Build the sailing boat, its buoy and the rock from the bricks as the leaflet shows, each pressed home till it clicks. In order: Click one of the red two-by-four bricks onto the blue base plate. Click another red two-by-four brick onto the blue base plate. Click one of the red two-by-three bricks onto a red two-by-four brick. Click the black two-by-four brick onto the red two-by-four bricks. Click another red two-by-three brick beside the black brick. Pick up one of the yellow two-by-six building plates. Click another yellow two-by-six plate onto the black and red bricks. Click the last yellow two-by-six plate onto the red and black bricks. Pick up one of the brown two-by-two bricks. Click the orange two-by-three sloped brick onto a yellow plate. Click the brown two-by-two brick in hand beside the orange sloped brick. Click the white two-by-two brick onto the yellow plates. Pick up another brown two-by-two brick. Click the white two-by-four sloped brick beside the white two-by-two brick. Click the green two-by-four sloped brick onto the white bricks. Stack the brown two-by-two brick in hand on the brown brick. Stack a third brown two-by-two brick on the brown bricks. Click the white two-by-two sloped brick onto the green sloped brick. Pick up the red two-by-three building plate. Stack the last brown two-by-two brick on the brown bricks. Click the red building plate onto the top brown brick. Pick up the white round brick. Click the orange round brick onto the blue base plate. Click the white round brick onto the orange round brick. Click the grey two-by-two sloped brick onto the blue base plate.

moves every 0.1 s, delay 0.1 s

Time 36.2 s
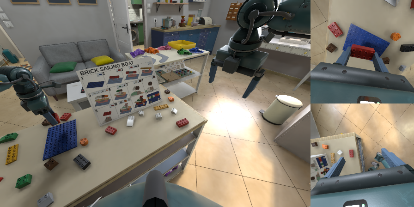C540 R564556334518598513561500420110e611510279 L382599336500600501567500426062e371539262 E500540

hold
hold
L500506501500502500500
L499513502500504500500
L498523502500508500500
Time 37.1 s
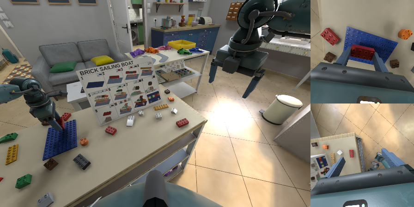C540 R564556334518598513561500420110e611510278 L381613338500600500554500416062e372542265 E500540

L500509500
hold
hold
hold
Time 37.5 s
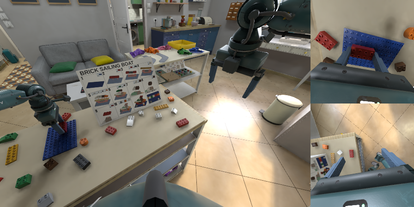C540 R564556334518598513561500420110e611510279 L381616338500600500552500414062e372543266 E500540

hold
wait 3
L500505501501500500500
L501509501501501500500
L501509500
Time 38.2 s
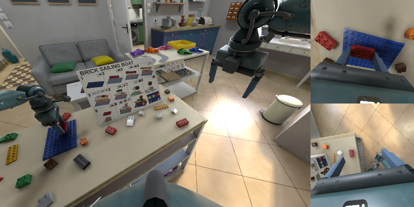C540 R564556334518598513561500420110e611510279 L381618338500600501551500414062e372544266 E500540

L501507500
L500504500
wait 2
L500507500
L500511500
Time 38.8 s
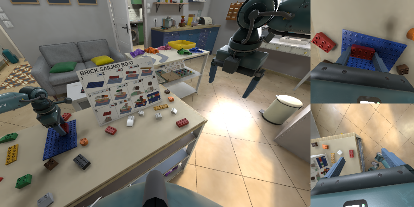C540 R564556334518598513561500420110e611510279 L381619338500600501551501414062e373544266 E500540

L500514500
L500516500
L500514500
hold
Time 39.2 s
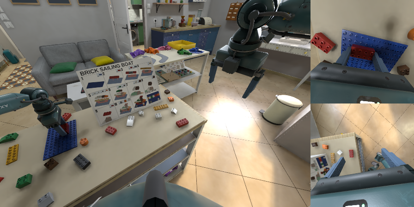C540 R563556334517598513561500420110e611510279 L381620339500600501551501414062e372545267 E500540

hold
L500507500
L500501500500500500510
L500500500
hold
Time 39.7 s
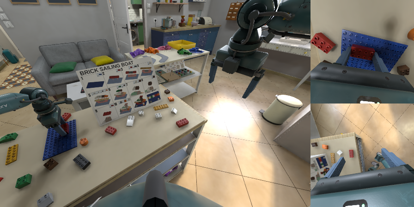C540 R564556334518598513561500420110e611510278 L381620338500600501551500414071e373544266 E500540

hold
L500498500
L500491500
L502482500
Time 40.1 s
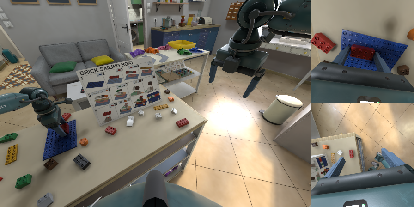C540 R564556334518598513561500420110e611510279 L381620338500600501551501414072e373544266 E500540

L511477499
L522477498500500499473
L537484496501501499500e501493500
L548492495501501498500e503494505
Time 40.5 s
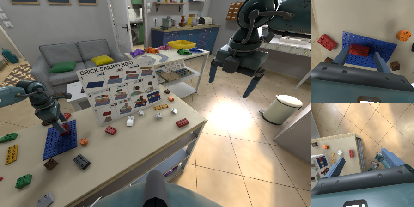C540 R564556334518598513561500420110e611510279 L386611337501600501551501414070e372542265 E500540

L553497494e505496510
L555500494500500498500
L554500494
L554501493
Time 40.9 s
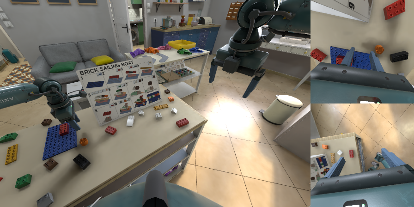C540 R564556334518598513561500420110e611510279 L408608336503600503550501413045e374540268 E500540

L554500494500501498500
L554500495501501498500
L553499496501500498500e518497525
L554499498501501498500e521496527
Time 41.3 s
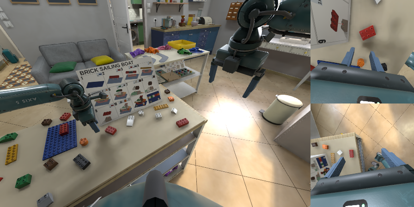C540 R564556334518598513561500420110e611510279 L432609333504600504549501413045e379540278 E500540

L554498500501501498500e526498529
L554497502501501498500e529499529
L553495505501501497500e530499527
L553495506501500497500
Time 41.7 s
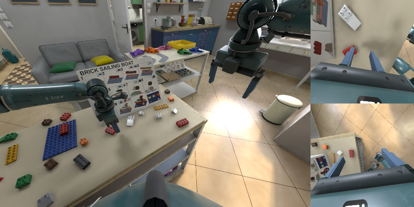C540 R564556334518598513561500420110e611509278 L459607333508600505548501412045e394539293 E500540

L553496508501500498500
L553494511501501498500
L552492513501501497500
L551492514502501497500
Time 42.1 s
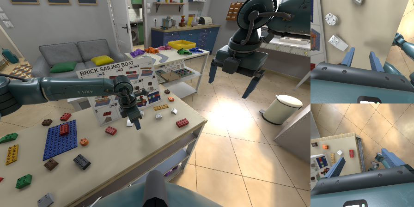C540 R564556334518598513561500420110e611510279 L480606337511599506548500412045e407540302 E500540

L552492515502501498500
L552492515502501498500
L552492515502501497500e546497509
L551492516
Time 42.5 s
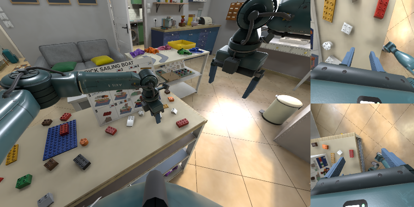C540 R564556334518598513561500420110e611510279 L503602343514599508547500412045e427540309 E500540

L551493516501501498500
L550496515502501497500
L543508513
L534520510502500498500
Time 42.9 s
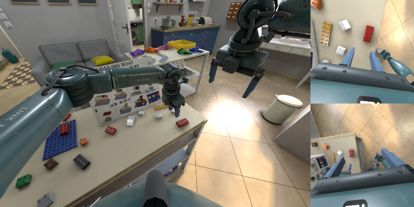C540 R564556334518598513561500420110e611510279 L525599350518598509545500411045e449540310 E500540

L521529507
L509531504
L503523502
L500511501
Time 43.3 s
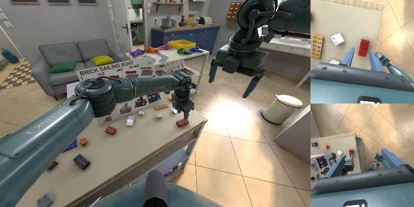C540 R564556334518598513561500420110e611510279 L536610353519598510545500411045e462547308 E500540

L500504501
hold
hold
hold
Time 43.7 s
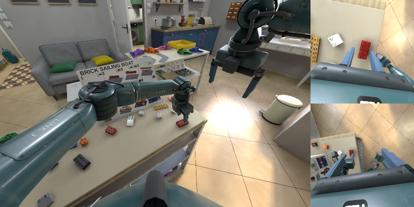C540 R564556334518598513561500420110e611510279 L536613353519598510545500411045e463549308 E500540

hold
L501503497500501500500
L503508495
L502514496500501500500
L501517499
L500514500
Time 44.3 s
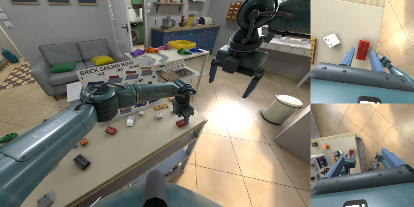C540 R564556334518598513561500420110e611510279 L537617352519598510544500410045e463551307 E500540

L500509500
L500504500
hold
hold
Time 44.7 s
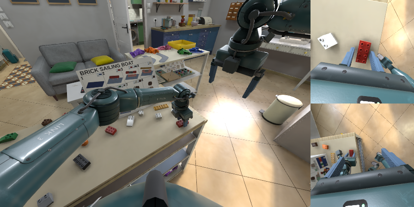C540 R564556334518598513561500420110e611510279 L537621352519598510544500410045e464553307 E500540

L500500500500500500460
L500500500500500500460
L500500500500500500460
L500500500500500500467
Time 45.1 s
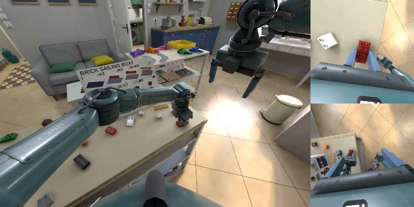C540 R564556334518598513561500420110e611510279 L537621352519598510544501410031e464553307 E500540

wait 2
L500499500
L500493500
L498487499
L489482492499498500500
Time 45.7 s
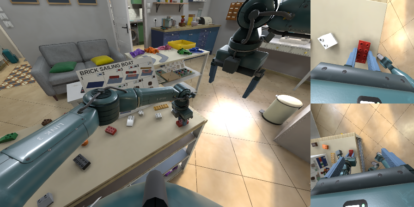C540 R564556334518598513561500420110e611510279 L537620352519598510544501410030e464553307 E500540

L477481484499496500500
L467480478499491500500
L460482474499486500500
L456484473499483500500
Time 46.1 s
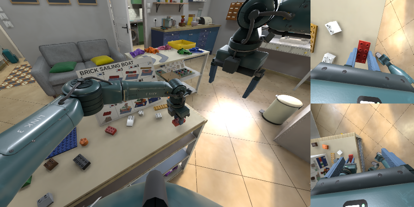C540 R564556334518598513561500420110e611510279 L526611344519597512553500415030e444544310 E500540

L454486474499482501500
L451488477499481501500
L449491480499481501500
L448495484499481500500
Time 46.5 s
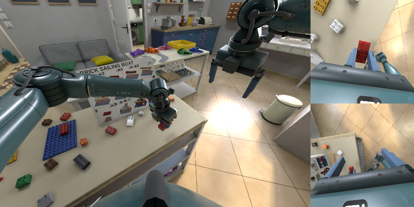C540 R564556334518598513561500420110e611510279 L508605335516597516572500430030e428539309 E500540

L447498487499482501500
L446500490499482501500e458493481
L446501492500481501500
L446503494500481500500
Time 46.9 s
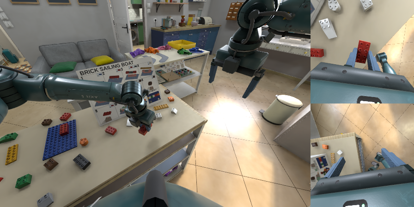C540 R564556334518598513561500420110e611510279 L485603329511598519588500452030e408535302 E500540

L445505496500481500500
L446505496499482501500
L446504496499482501500
L446504496500482500500e469502465
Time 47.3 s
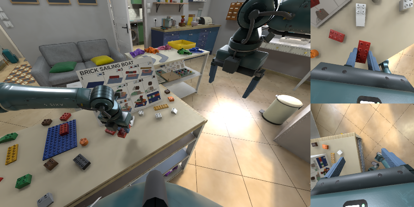C540 R564556334518598513561500420110e611510279 L459605326504598522598500482030e386537285 E500540

L446505496500482500500e471502463
L447504496500482501500e474504463
L447504496500481501500e478505463
L446505496500481500500e480505461
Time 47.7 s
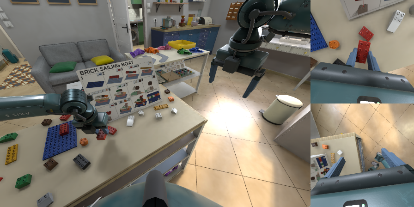C540 R564556334518598513561500420110e611510279 L438607325499598522600500507030e376538273 E500540

L446505497500482500500e484506464
L447504497500482501500
L447505496500482501500
L448506497500485500500
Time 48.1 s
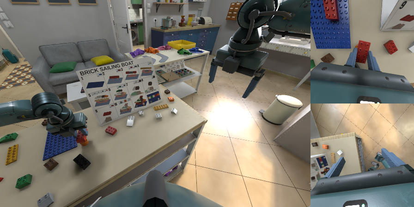C540 R564556334518598513561500420110e611510279 L411610322492598521593500538030e368541253 E500540

L452507498500489500500
L465510499500494500500
L478512501500498501500
L490510501
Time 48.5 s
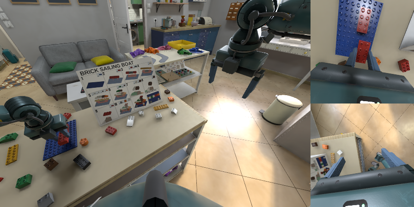C540 R564556334518598513561500420110e611510279 L392613321489598519586499550030e366543245 E500540

L498506500
L500503500
hold
hold
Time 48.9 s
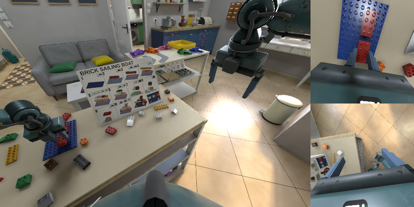C540 R564556334518598513561500420110e611510279 L391616322489598519586500550030e366543245 E500540

hold
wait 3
L498503505
L495506509501499501500
L496506507
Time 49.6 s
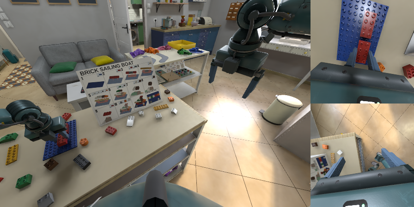C540 R564556334518598513561500420110e611510279 L390617323489597519586500550030e366543246 E500540

L498504503
L500504501
L500505500
L500504500
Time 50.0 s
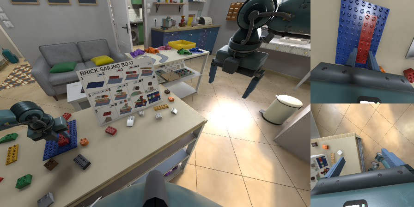C540 R564556334518598513561500420110e611510279 L389619324488597520586501551030e367543248 E500540

hold
hold
L499507500
L499511500
L499514500
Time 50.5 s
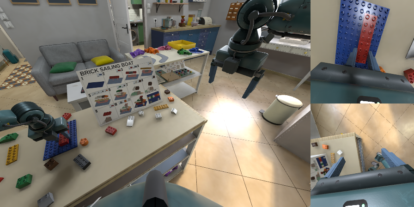C540 R563556334517598513561500420110e611510279 L389619325487597520586500551030e366544249 E500540

L499516501
hold
hold
hold
L499507500
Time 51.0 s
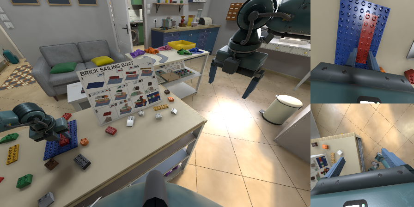C540 R563556334517598513561500420110e611510279 L389620325487597520586501551030e366544249 E500540

L500501499499500500510
L500500499
hold
hold
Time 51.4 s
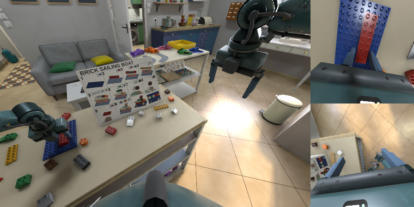C540 R564556334518598513561500420110e611510278 L389620324487597520586501551040e367544248 E500540

L500498500
L500493500
L499487501500501500500
L496485507500503500500
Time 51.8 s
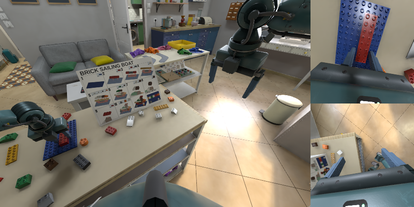C540 R564556334518598513561500420110e611510279 L389618324487597520586501551040e367543248 E500540

L492487515500505500505
L486490526500510499500
Re500501500 L482493533500515499500e505494520
L480495537500517500500
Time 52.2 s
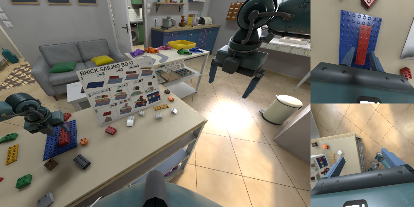C540 R564556334518598513561500420110e611510279 L386613331490597520590501543045e367543250 E500540

L479495538500517500500
L479497536500517500500
L479497537501517500500
L479498537501517500500
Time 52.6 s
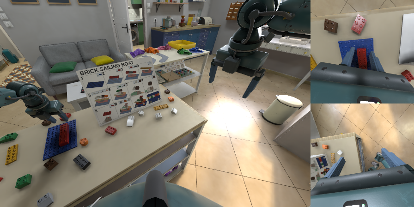C540 R564556334518598513561500420110e611510279 L377610346496598521598500519045e371541262 E500540

L480500535500516501500
L483504528500512501500
L488507520501506500500
L493508509501502500500
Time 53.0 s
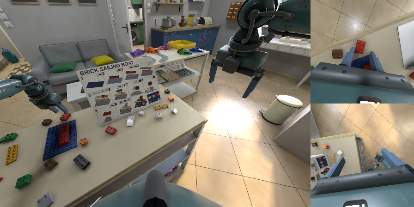C540 R564556334518598513561500420110e611510278 L368611362502598521600499495045e380544278 E500540

L498506503
L500503500500500501500
hold
hold
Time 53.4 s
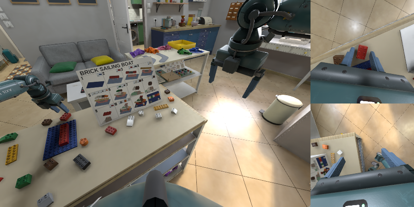C540 R564556334518598513561500420110e611510279 L367613363502598522600500494045e381544279 E500540

L499500500
hold
hold
hold
L501510499
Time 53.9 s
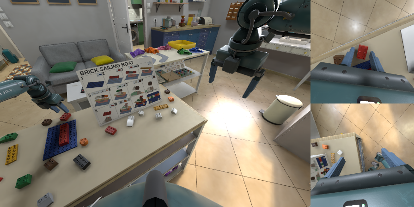C540 R564556334518598513561500420110e611510279 L367613363501598522600500494045e381544279 E500540

L501520499500501500500
L500520500
L500514500
L501507500
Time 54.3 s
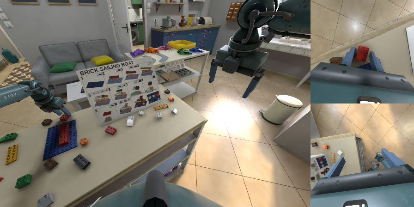C540 R564556334518598513561500420110e611510279 L367619363502598522600500493045e382547280 E500540

hold
hold
L499500500500500500460
L499500500500500500460
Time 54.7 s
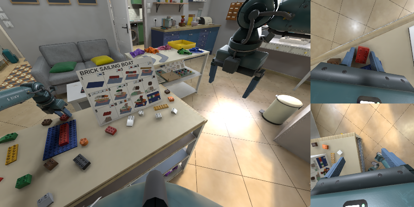C540 R564556334518598513561500420110e611510279 L367621363502598522600500493045e382548281 E500540

L500500500500500500460
L500500500500500500465
hold
hold
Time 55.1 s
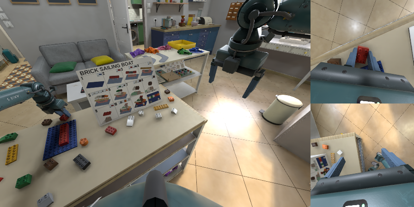C540 R564556334518598513561500420110e611510279 L367621363502598522600500493030e382548281 E500540

L500499500
L500493500
L501486499
L506478495500498500500
